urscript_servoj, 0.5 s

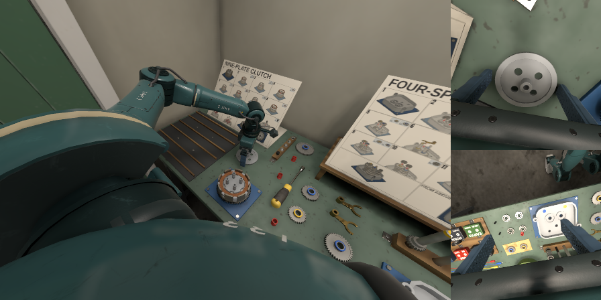R joints 119 -11 65 120 50 99 62, 191 -453 352, 0 0 -100, 0 100 0, 110. L joints 85 53 -107 94 -94 70 -28, 472 294 10, 0 0 -100, -94 -35 0, 107. Torso joints 414. Base. Head 44 46. Camera 87 56 498, 50 48 -72, 69 -72 0
servoj([2.0727, -0.1979, 1.1408, 2.0901, 0.8743, 1.7280, 1.0807]) # right
rq_move(0) # right
servoj([1.4881, 0.9286, -1.8588, 1.6361, -1.6451, 1.2256, -0.4901]) # left
rq_move(7) # left
set_torso([0.414])
set_base([0.000, 0.000, 0.0000])
set_head([0.7673, 0.8062])

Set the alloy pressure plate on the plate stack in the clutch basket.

servoj([1.4873, 0.9310, -1.8591, 1.6384, -1.6466, 1.2243, -0.4901]) # left
rq_move(44) # left
